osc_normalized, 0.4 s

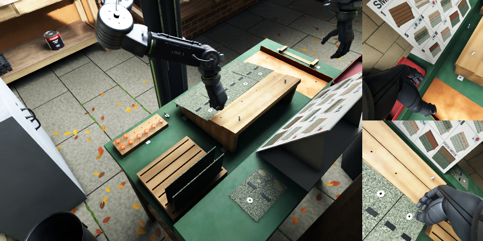R 460 -204 966, -35 0 -94, 94 0 -35, 10, tips 13 29 104, 21 51 106, 6 52 106, -9 35 48, -18 35 44. L 616 280 1036, -34 0 -94, -88 34 32, 60, tips 12 -3 105, 18 -75 105, 3 -76 105, -10 -76 102, -23 -76 91. Base. Camera 892 -677 1625, -53 38 -76, 65 75 -8

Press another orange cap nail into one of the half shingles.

[-0.014, -0.004, 0.063, 0.000, 0.000, 0.000, 0.77, 0.000, -0.007, 0.000, 0.000, 0.000, 0.000, 0.000, -0.006, 0.000, 0.001, 0.000, 0.019, 0.003, -0.005, 0.023, 0.000, 0.000, 0.000, 0.000, 0.000, 0.000, -0.49, 0.000, 0.000, 0.000, 0.000, 0.000, 0.000, 0.000, 0.000, 0.000, 0.000, 0.000, 0.000, 0.000, 0.000, 0.000, 0.000, 0.000, 0.000]
